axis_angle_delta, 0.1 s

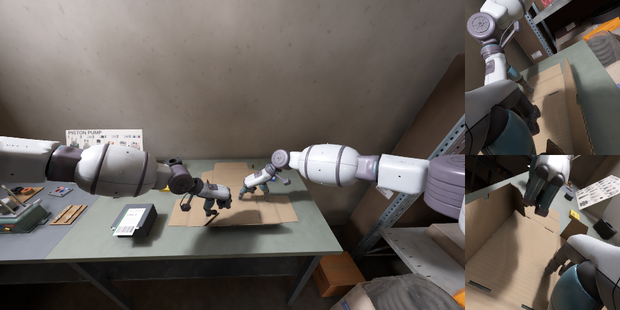R 753 -101 20, 0 1 -100, 7 100 1, 77, tips 25 -10 151, 22 120 155, 9 54 93. L 651 42 54, 4 -12 -99, -34 93 -12, 8, tips 24 -25 133, 30 -52 80, 8 -54 93. Base. Head 0 33. Camera 212 0 623, 84 0 -54, 0 -100 0

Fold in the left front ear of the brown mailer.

right position: -0.2 -0.1 -1.0; rotation: -0.86 0.51 0.09 0.7; gripper: 7.4; thumb: 0.1 0.1 0.0; index: 0.1 -0.5 0.1; middle: 0.0 0.0 0.0
left position: -1.4 -2.0 -0.3; rotation: -0.07 0.00 -1.00 7.0; gripper: 0.7; thumb: 0.0 -0.1 -0.1; index: 0.0 0.1 0.0; middle: 0.0 -0.1 0.0
base: 0.0 0.0 0.0
